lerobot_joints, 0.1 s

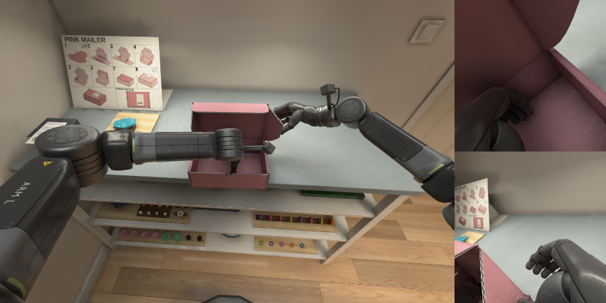R joints 65 42 -63 76 107 -42 21, 598 -125 992, -13 78 -61, 99 17 0, 44, tips 12 19 124, 21 78 125, 4 78 125, -12 79 122, -27 81 109. L joints 79 16 -97 90 41 -73 85, 530 -4 877, 1 -1 -100, -100 0 -1, 61, tips 14 -8 124, 21 -85 125, 3 -83 125, -13 -85 122, -28 -87 110. Torso joints 317. Base. Head 2 45. Camera 83 1 1409, 69 3 -72, 4 -100 0
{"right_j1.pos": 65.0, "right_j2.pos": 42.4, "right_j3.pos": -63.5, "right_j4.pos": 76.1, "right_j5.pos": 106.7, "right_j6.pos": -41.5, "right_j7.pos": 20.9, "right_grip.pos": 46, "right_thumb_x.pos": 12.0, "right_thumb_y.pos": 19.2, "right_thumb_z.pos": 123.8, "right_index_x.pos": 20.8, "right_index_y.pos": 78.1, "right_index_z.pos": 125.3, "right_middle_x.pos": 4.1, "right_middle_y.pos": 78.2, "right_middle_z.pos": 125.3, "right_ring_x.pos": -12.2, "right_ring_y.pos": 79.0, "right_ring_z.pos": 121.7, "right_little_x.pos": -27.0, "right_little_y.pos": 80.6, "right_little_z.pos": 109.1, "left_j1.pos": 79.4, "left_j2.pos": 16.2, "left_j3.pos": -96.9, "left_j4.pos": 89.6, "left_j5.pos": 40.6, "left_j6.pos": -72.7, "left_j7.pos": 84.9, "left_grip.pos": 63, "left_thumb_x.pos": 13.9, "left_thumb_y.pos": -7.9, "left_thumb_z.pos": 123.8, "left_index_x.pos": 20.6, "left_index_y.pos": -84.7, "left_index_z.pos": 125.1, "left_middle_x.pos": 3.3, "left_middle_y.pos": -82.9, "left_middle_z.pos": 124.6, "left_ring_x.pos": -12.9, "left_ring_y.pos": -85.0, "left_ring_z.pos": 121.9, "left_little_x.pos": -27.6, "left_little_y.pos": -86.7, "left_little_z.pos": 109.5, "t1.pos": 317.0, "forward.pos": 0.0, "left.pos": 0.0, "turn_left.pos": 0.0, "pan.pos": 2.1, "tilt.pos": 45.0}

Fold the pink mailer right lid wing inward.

{"right_j1.pos": 65.6, "right_j2.pos": 42.1, "right_j3.pos": -65.3, "right_j4.pos": 79.8, "right_j5.pos": 103.3, "right_j6.pos": -39.4, "right_j7.pos": 26.4, "right_grip.pos": 52, "right_thumb_x.pos": 15.7, "right_thumb_y.pos": 13.9, "right_thumb_z.pos": 124.7, "right_index_x.pos": 20.7, "right_index_y.pos": 78.2, "right_index_z.pos": 125.3, "right_middle_x.pos": 4.1, "right_middle_y.pos": 78.1, "right_middle_z.pos": 124.9, "right_ring_x.pos": -12.2, "right_ring_y.pos": 78.8, "right_ring_z.pos": 121.6, "right_little_x.pos": -27.1, "right_little_y.pos": 80.5, "right_little_z.pos": 109.1, "left_j1.pos": 78.3, "left_j2.pos": 16.1, "left_j3.pos": -97.9, "left_j4.pos": 89.1, "left_j5.pos": 39.6, "left_j6.pos": -72.0, "left_j7.pos": 85.4, "left_grip.pos": 48, "left_thumb_x.pos": 15.1, "left_thumb_y.pos": -12.3, "left_thumb_z.pos": 123.9, "left_index_x.pos": 20.7, "left_index_y.pos": -84.0, "left_index_z.pos": 125.2, "left_middle_x.pos": 3.5, "left_middle_y.pos": -83.3, "left_middle_z.pos": 125.6, "left_ring_x.pos": -12.9, "left_ring_y.pos": -85.1, "left_ring_z.pos": 121.9, "left_little_x.pos": -27.6, "left_little_y.pos": -86.7, "left_little_z.pos": 109.5, "t1.pos": 316.3, "forward.pos": -0.1, "left.pos": 0.1, "turn_left.pos": 0.0, "pan.pos": 1.9, "tilt.pos": 44.9}
